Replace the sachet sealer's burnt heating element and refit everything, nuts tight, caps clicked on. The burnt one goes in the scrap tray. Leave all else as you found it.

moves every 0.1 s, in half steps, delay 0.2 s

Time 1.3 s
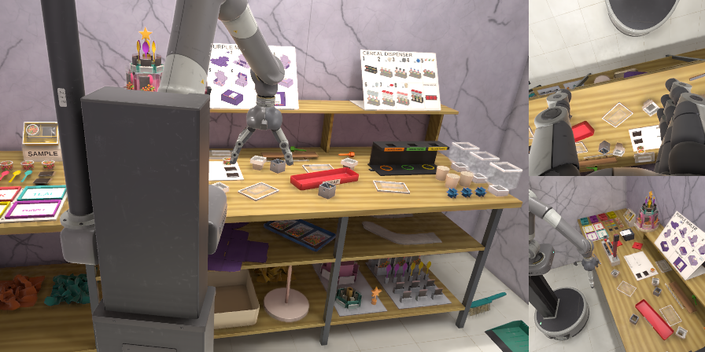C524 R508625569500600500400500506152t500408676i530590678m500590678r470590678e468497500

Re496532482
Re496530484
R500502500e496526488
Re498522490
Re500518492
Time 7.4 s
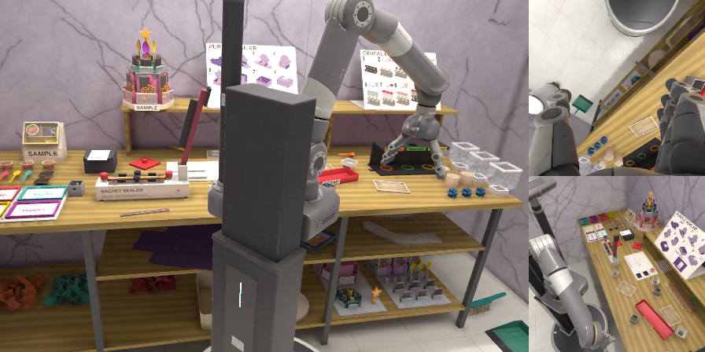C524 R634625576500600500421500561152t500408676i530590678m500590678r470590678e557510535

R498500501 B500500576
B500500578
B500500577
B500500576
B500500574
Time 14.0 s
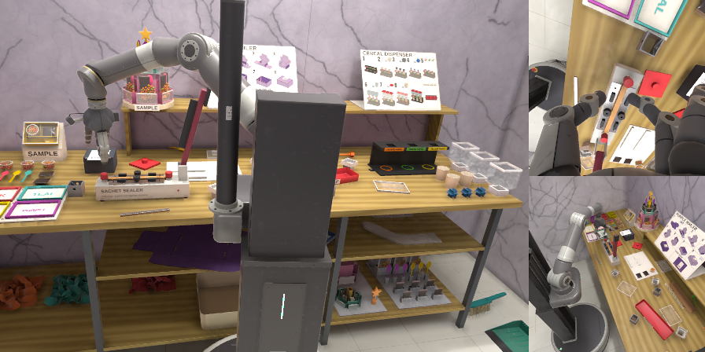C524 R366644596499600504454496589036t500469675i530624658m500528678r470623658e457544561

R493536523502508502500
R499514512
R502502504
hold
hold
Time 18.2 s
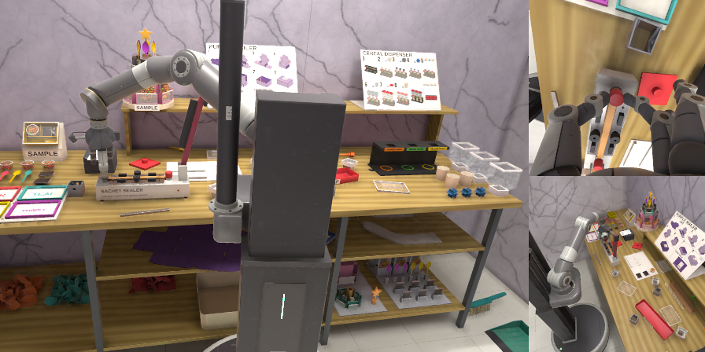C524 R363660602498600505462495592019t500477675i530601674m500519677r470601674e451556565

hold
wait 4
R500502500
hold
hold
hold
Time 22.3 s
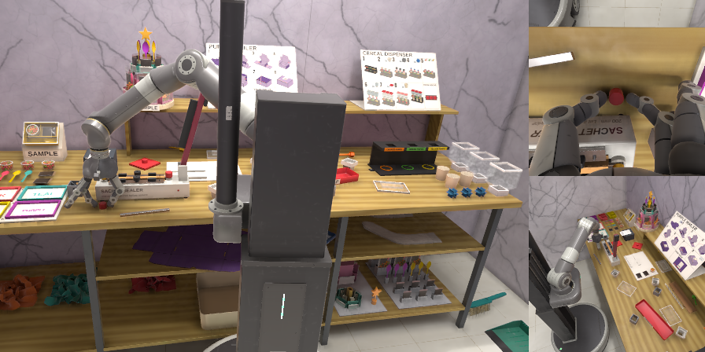C524 R368681580496600499401496484034t500470675i530611668m500527678r470611668e453558570

R502460500
R508452505500506500500i500505496r500505496
R532446522501528494500i500503497r500503497e526464499
R560444539503550490500
R579446553505564489500
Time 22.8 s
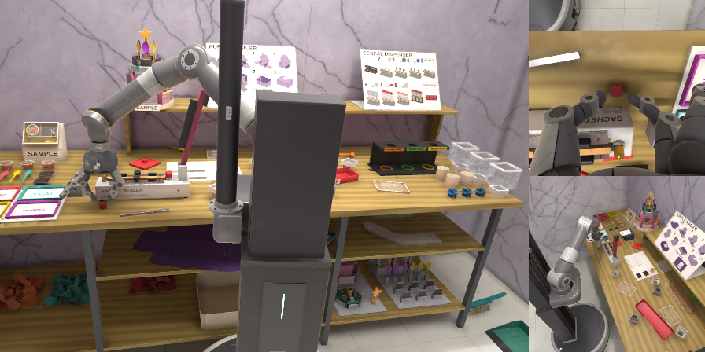C524 R370671581496600500401496489036t500469675i530623658m500528678r470623658e458551569

R586446556505572487500
R588448558507576487500
R588448560511576487500
R590448560513574487500
R590450558515574488500
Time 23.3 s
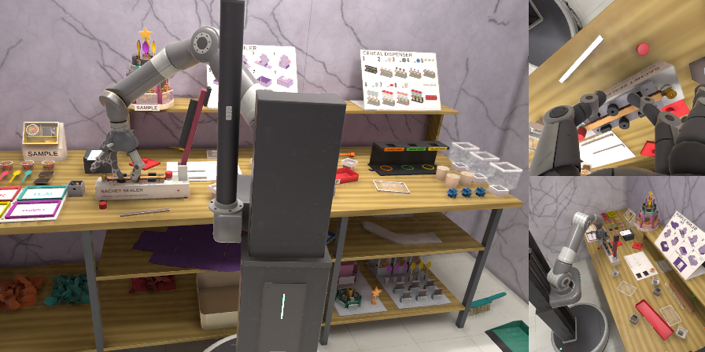C524 R393656596508600505415505552036t500469675i530624657m500528678r470624657e468536564

R588456560517576490500
R584468557519570490500
R564510543515552492500
R538550524511532495500
R515556510
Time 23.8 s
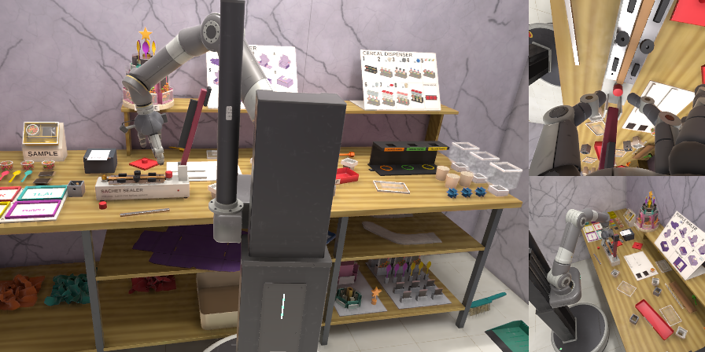C524 R417645613521597510468498595036t500469675i530624657m500529678r470624657e474529561

R504538502502502498500
R502518500
hold
hold
hold
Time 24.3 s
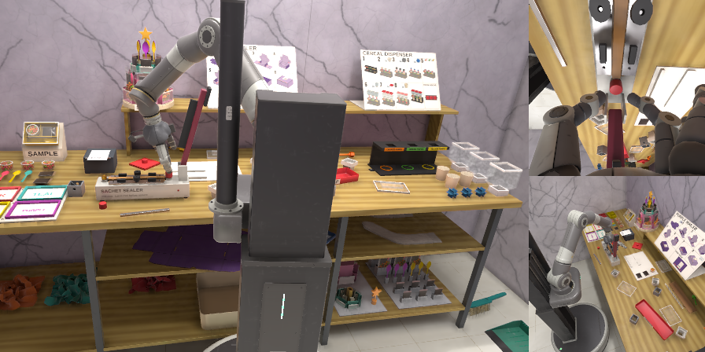C524 R420656615524596511477495597036t500469675i530624657m500529678r470624657e471533563

hold
R500512498
R500524498
R500530500
R502528500
R502516500
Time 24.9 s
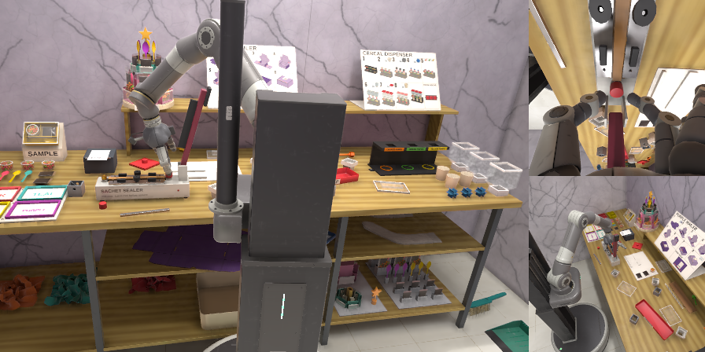C524 R420659614524596511477495597036t500469675i530624657m500529678r470624657e470534564

hold
hold
Rt500503501m500495500
Rt500504501
Rt500504500m500495500
Rt500505500m500495500
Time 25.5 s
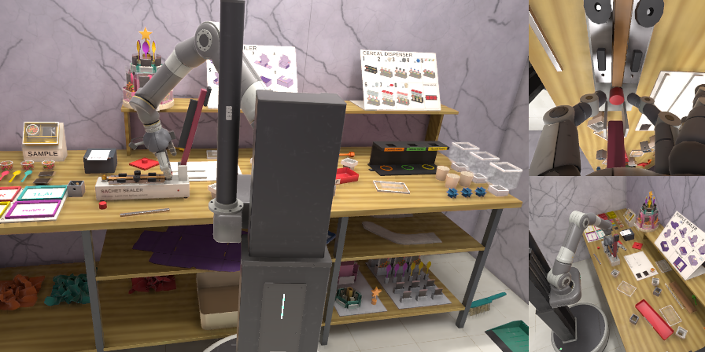C524 R420662614524596511477495597032t500471676i530624657m500526678r470624657e469535564

Rt500505500m500495500
Rt500505500m500498500
Rt500505498i500499501m500491497r500499501
Rt500517493i500495505m500473488r500495505
Rt500527487i500493506m500458477r500493506
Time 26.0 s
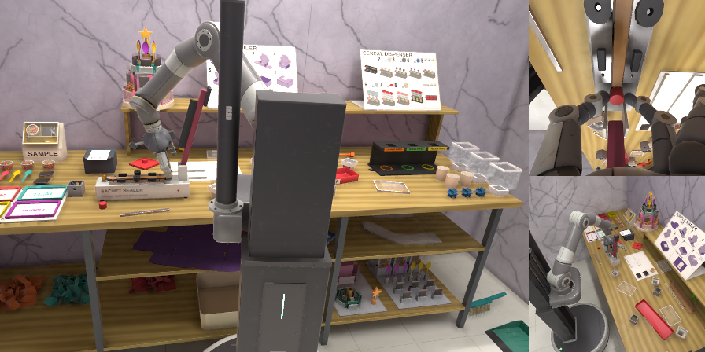C524 R420662614524596511477495597023t500476676i530624657m500522679r470624657e469535564

Rt500530485i500493506m500454473r500493506
Rt500530485i500492506r500492506
Ri500492506r500492506
Rt500529486i500492506r500492506
Ri500492505r500492505
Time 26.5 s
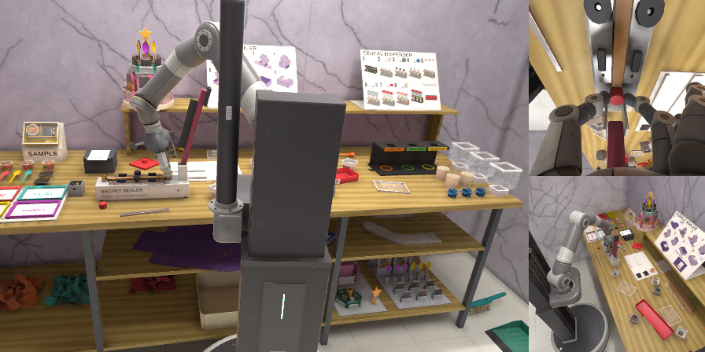C524 R420662614524596511477495597019t500478675i530615665m500520678r470615665e469535564

Ri500493504r500493504
hold
Ri500494503r500494503
Ri500494503r500494503
R500496500
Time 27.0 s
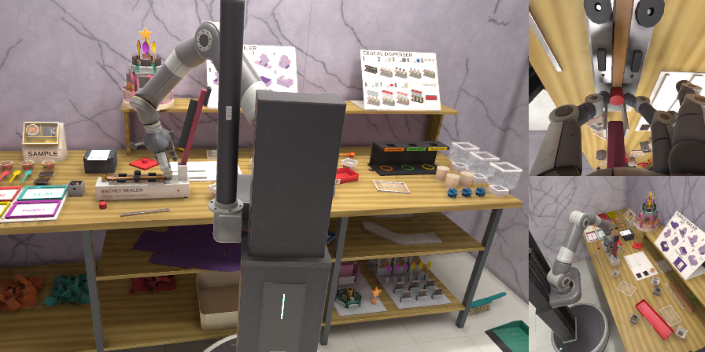C524 R420662614524596511477495597019t500478675i530604672m500520678r470604672e469535564

Ri500495502r500495502
R500498500
Ri500496502r500496502
hold
R500498500
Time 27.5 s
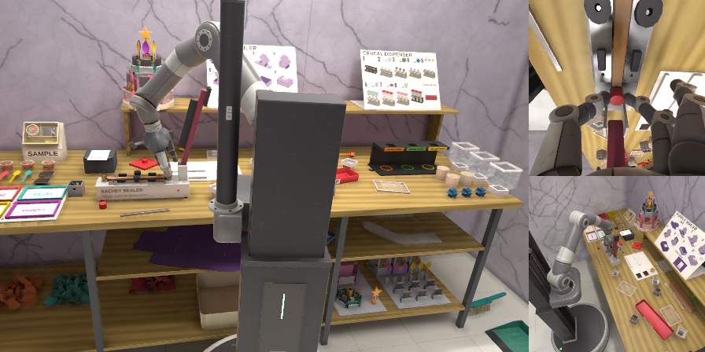C524 R420662615524596511477495597019t500478675i530595676m500520678r470595676e469535564

R500492500
R500488500
R500488498
R500492500
R500496500
hold
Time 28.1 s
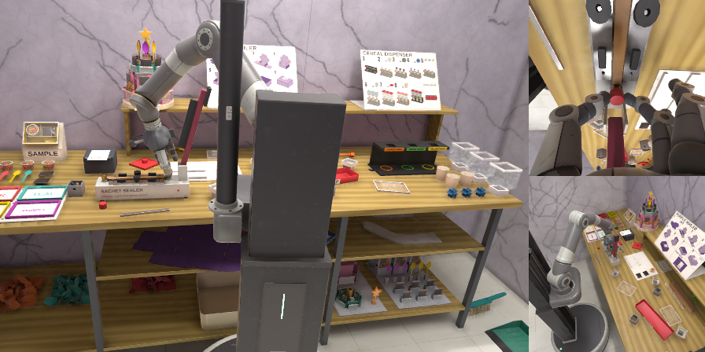C524 R420660614524596511477495597019t500478675i530594677m500520678r470594677e470534563

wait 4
R500502500
hold
hold
hold
R502490500
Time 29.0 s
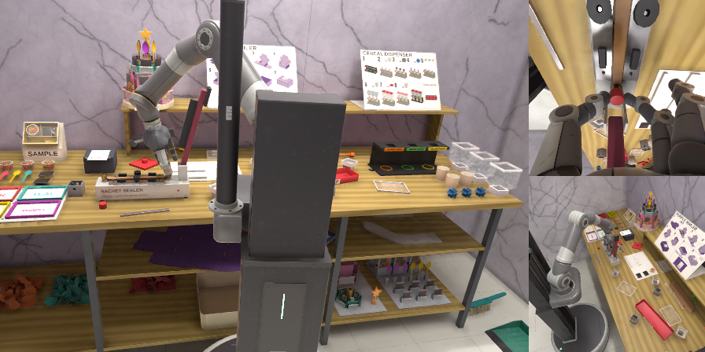C524 R420660614524596511477495597019t500478675i530594677m500520678r470594677e470534563

R500478502
R495470510498492502500
R488474521495480506500
R475504542493462507500
R461536562491448511500
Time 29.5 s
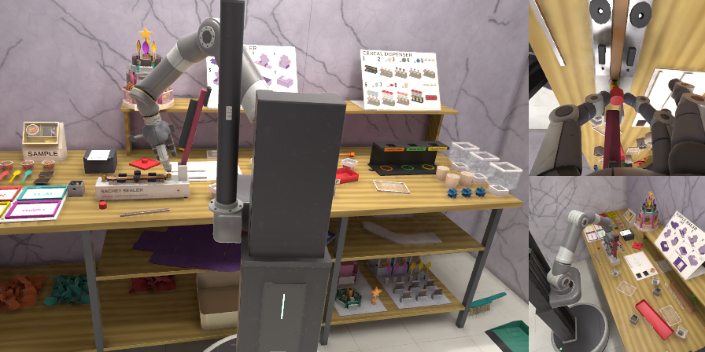C524 R419655616523597511472496596019t500478675i530594677m500520678r470594677e471533563

R454554573491446511500
R454556575495454510500
R452556575499472508500
R452558573500488504500
R463560558502496502500
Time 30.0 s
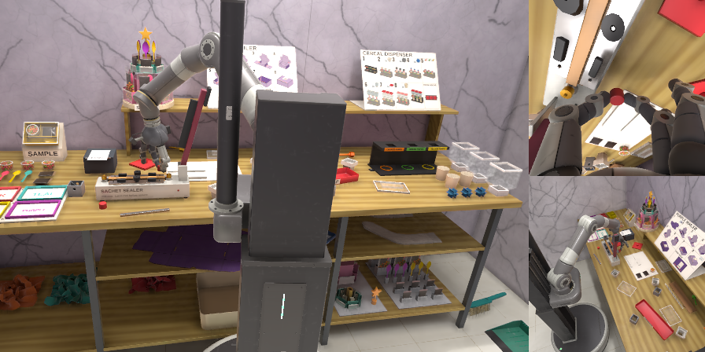C524 R407666634510599511435498576019t500478675i530594677m500520678r470594677e470544576

R476558538502498502500
R488544517
R498530504
R500514500
R500502498
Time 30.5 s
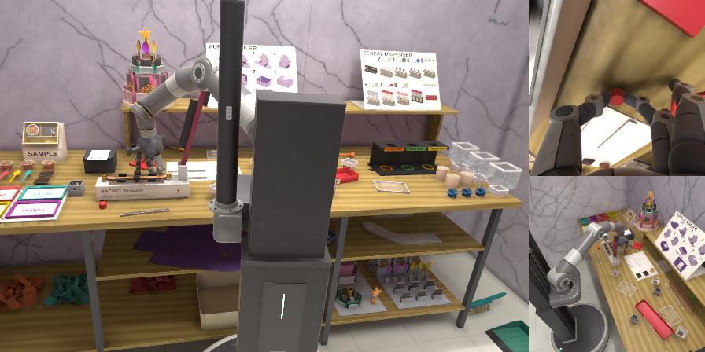C524 R400680645508599511432498573019t500478675i530594677m500520678r470594677e463563585

hold
R500500500
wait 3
Rt500515494m500475489
Rt500501500m500499500
Rt500499500m500501500
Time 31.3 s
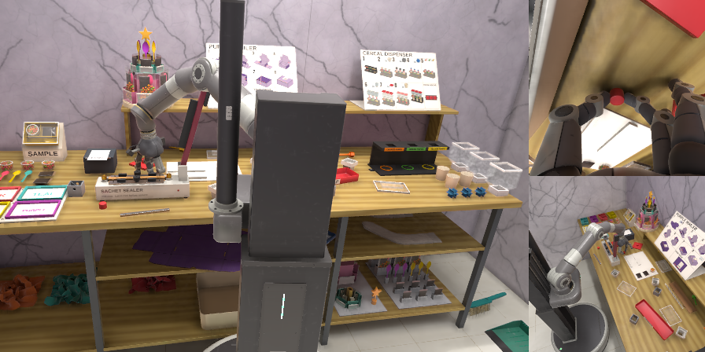C524 R400681645508599511432497573019t500478675i530594677m500520678r470594677e463564585

Rt500497500m500502500
Rt500496500m500502500
Rt500494500i500509496m500505500r500509496
Rt500494500i500517491r500517491
Rt500497500i500517490r500517490
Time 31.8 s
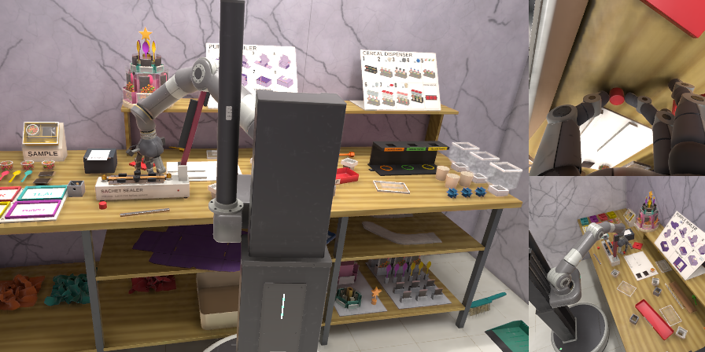C524 R400681645508599511432497573029t500473675i530597676m500525678r470597676e463564585

Ri500514490r500514490
Ri500513490r500513491
R500494500i500511491r500511491
R500486500i500508494r500508494
R500476500
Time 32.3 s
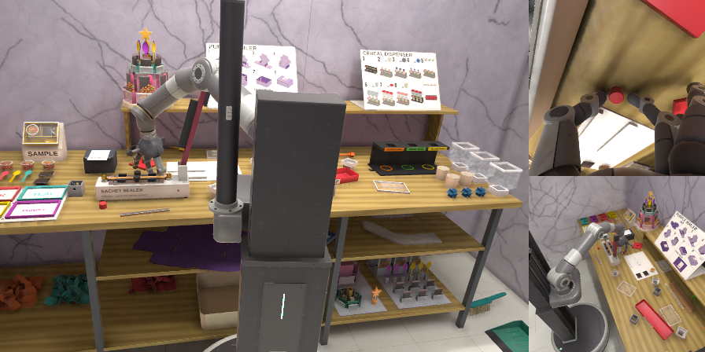C524 R400680645508599511432497573035t500470675i530620660m500528678r470620661e463564585

R500466500
R502456500
R502446500
R500450500
R500462500
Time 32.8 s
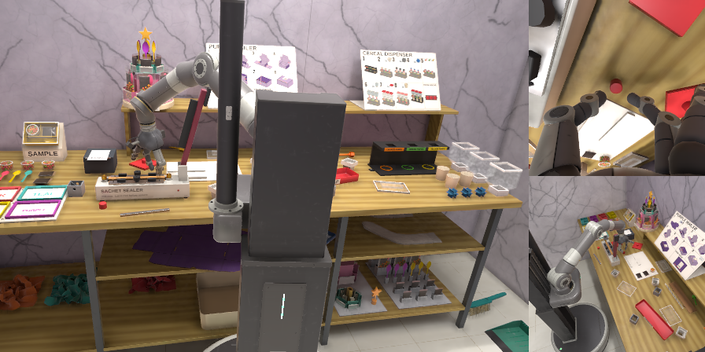C524 R400672645508599512432497573035t500470675i530624657m500528678r470624657e464560583

R500480500
R500492500
hold
hold
Rt500499501m500501500
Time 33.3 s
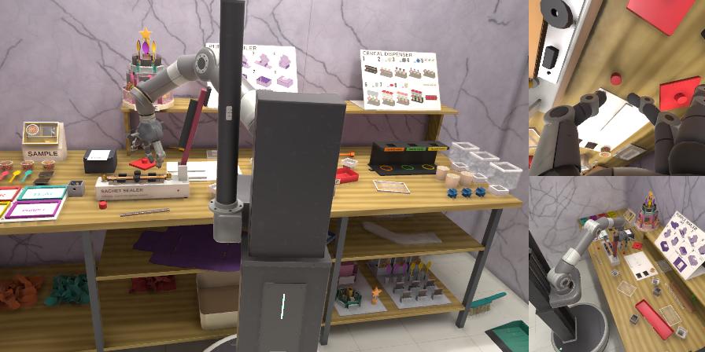C524 R400665645508599511432497573035t500470675i530624657m500528678r470624657e466556582

Rt500491504m500509503
Rt500471507m500529505
Rt500452503m500548502
Rt500448497m500550497
Rt500464494m500534494
Rt500481494
hold
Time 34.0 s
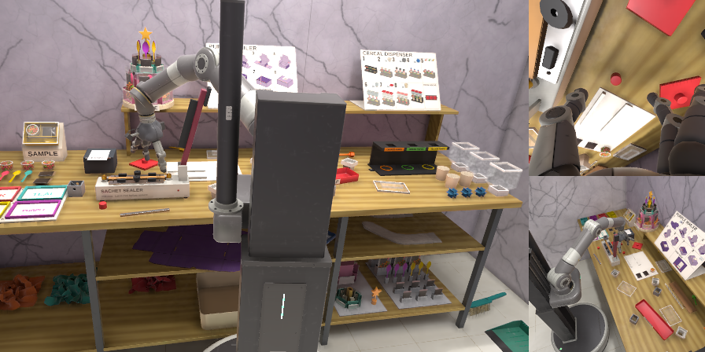C524 R400665645508599511432497573125t500427682i530624657m500575683r470624657e466556582

Rt500496498
R500498500t500502499m500496500
R500486500t500510499m500488500
R500468498500502500500t500511500m500488500
R501442494500506500500t500510499m500489499r500500499e513474489
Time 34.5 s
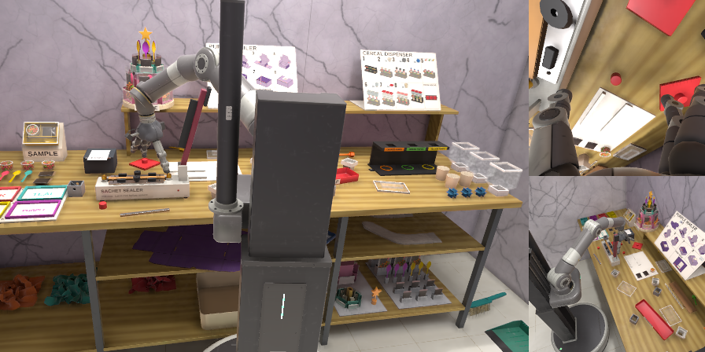C524 R400665645508599511432497573152t500410676i530624657m500589678r470624657e466556582

R499420488502514502500t500508500m500489500e514464485
R497414472502536504500t500507500m500489500r500501499
R493426453504556504500t500506500m500488500
R490460443504568504500t500506500m500488500
R491498439504574504500t500507499m500488500
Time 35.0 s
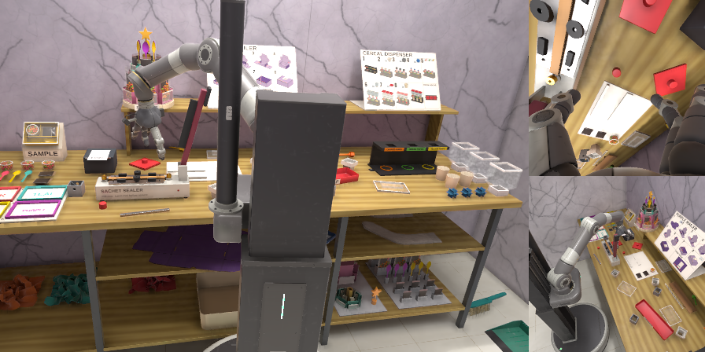C524 R399646640508599511449494586118t500426677i530624657m500567678r470625656e469544575

R493522439504576504500t500508499m500488500
R491532439506574505500t500509499m500488499
R491536437506574505500t500509500m500488494
R491536437506576503500t500509500m500488488
R491536439508576503500t500510500m500487484
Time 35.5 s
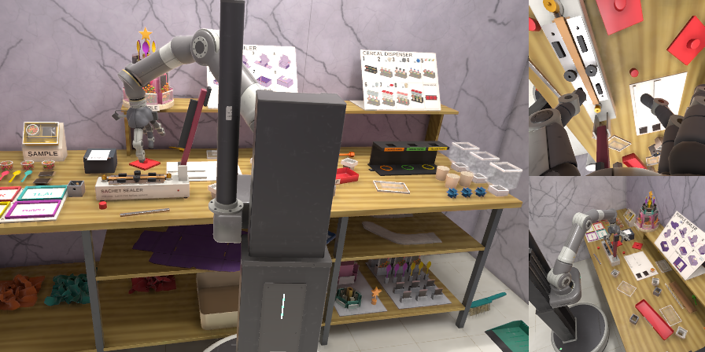C524 R397647625510599510511489599092t500435676i530624657m500551678r470625657e465540566

R491536439508574505500t500510500m500489488
R492532443508568505500t500510498m500490494
R493528451506558503500t500512491m500491499
R494520465504540502500t500512487m500495500
R496512479502524500500t500512485m500495500
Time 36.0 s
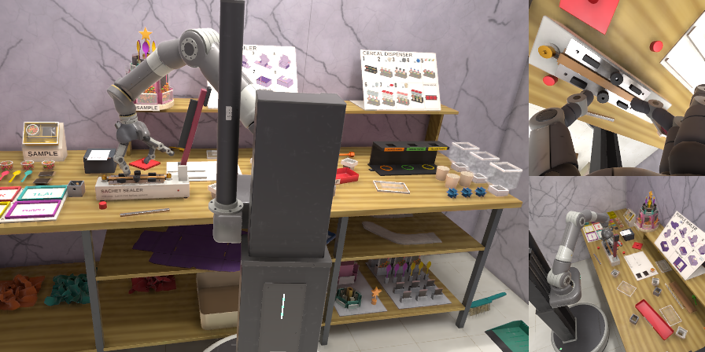C524 R394657606513599508577485562055t500450675i530624657m500529660r470625657e457540555

R499504490502512500500t500511490
Rt500508495
Rt500506499
Rt500505500
Rt500506500
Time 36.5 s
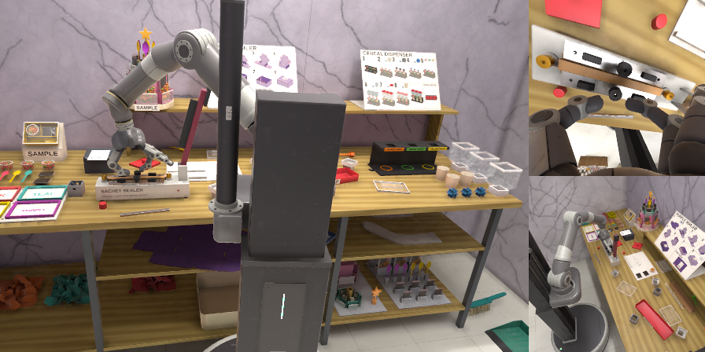C524 R393660602514599508587484547032t500468658i530624657m500523660r470625657e456540553

Rt500504500m500497499r500499501
Rm500501500r500500501
Rm500501500
hold
R502508500
